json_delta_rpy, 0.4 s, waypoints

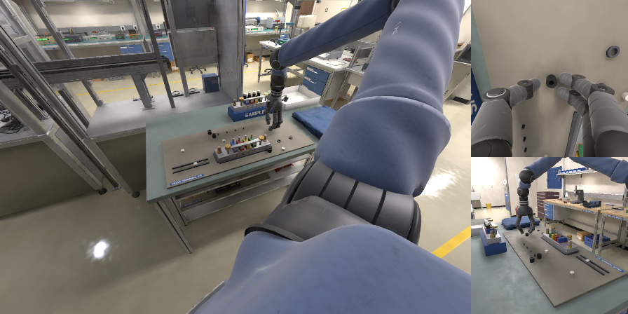R 507 -834 50, -1 0 -100, -89 45 1, 33, tips 0 -28 176, 15 27 178, -15 27 178. Base. Head -48 44. Camera 108 -71 585, 48 -53 -70, -74 -67 0

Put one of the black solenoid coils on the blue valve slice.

{"arm": {"position": {"x": -0.2, "y": 0.3, "z": -11.1}, "rotation": {"roll": -0.1, "pitch": -0.1, "yaw": 0.0}, "thumb": {"thumb_x": 0.0, "thumb_y": -0.1, "thumb_z": 0.0}, "index": {"index_x": 0.0, "index_y": 0.1, "index_z": -0.1}, "middle": {"middle_x": 0.0, "middle_y": 0.1, "middle_z": -0.1}}, "head": {"pan": 0.1, "tilt": 0.0}}
